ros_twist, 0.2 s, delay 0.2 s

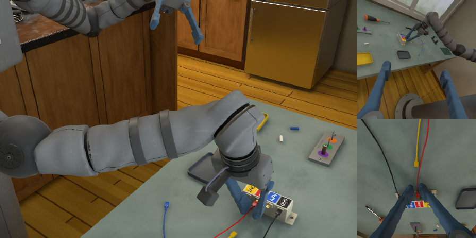R 718 5 34, 18 28 -94, -95 30 -9, 12. L 438 371 257, 38 -81 -44, -72 -56 40, 124. Camera 748 -556 571, -27 81 -52, 95 31 0

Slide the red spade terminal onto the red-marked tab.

right_twist: {linear: {x: 0.000, y: 0.000, z: 0.000}, angular: {x: 0.03, y: -0.02, z: -0.01}}
right_gripper: {position: 0.012}
left_twist: {linear: {x: 0.000, y: 0.000, z: 0.000}, angular: {x: 0.00, y: 0.00, z: 0.00}}
left_gripper: {position: 0.124}
